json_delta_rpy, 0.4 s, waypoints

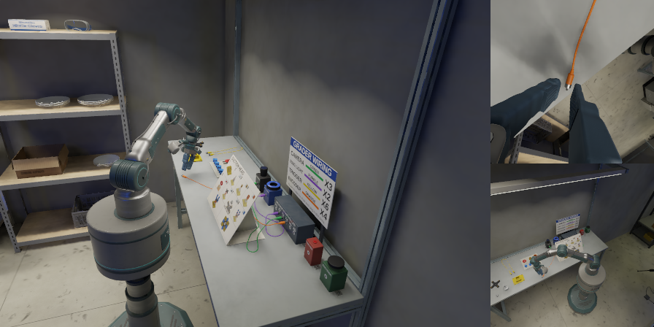R 163 611 61, -24 -23 -94, -56 -76 33, 21. Base. Camera 467 -1185 957, 4 90 -43, 100 -3 3

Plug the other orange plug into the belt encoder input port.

{"arm": {"position": {"x": 1.8, "y": -9.2, "z": -15.0}, "rotation": {"roll": 0.2, "pitch": -0.2, "yaw": -0.2}}, "base": {"forward": -0.3, "left": 0.8, "turn_left": 0.0}}
